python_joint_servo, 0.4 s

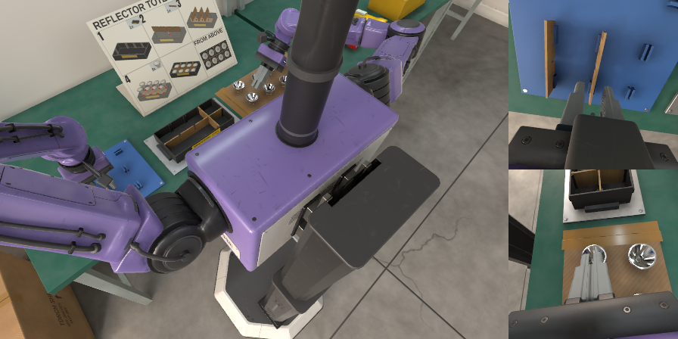R joints 60 79 109 107 -30 -83 121, 429 -253 60, -10 70 -71, 99 14 0, 4. L joints 161 34 -2 129 -41 -47 46, 385 312 61, 0 0 -100, 5 -100 0, 26. Torso joints 737. Base. Camera -120 245 726, 38 -35 -86, -64 -76 3
right.servo_j([1.044, 1.385, 1.897, 1.874, -0.518, -1.448, 2.120])
right.gripper.move(0.004)
left.servo_j([2.813, 0.602, -0.040, 2.260, -0.724, -0.818, 0.809])
left.gripper.move(0.026)
torso.move(0.737)
base.move(0.000, 0.000, 0.000)

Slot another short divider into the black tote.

right.gripper.move(0.007)
left.servo_j([2.724, 0.582, -0.035, 2.249, -0.790, -0.728, 0.822])
